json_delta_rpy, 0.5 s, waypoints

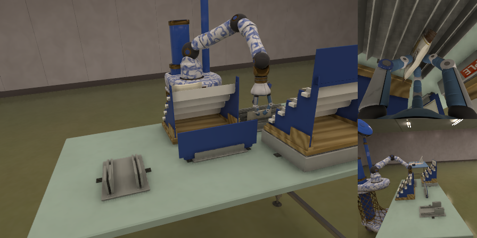R 566 181 59, 6 -1 -100, 100 -2 6, 24, tips 0 -20 147, 18 10 147, -17 10 147. Base. Camera 1552 -500 492, -90 24 -36, 28 96 -7

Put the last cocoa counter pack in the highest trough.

{"arm": {"position": {"x": 0.1, "y": 0.1, "z": 17.7}, "grip": 0.14, "thumb": {"thumb_x": 0.0, "thumb_y": 0.7, "thumb_z": -0.2}, "index": {"index_x": -2.6, "index_y": -1.1, "index_z": -0.9}, "middle": {"middle_x": 1.7, "middle_y": -1.0, "middle_z": -0.3}}}
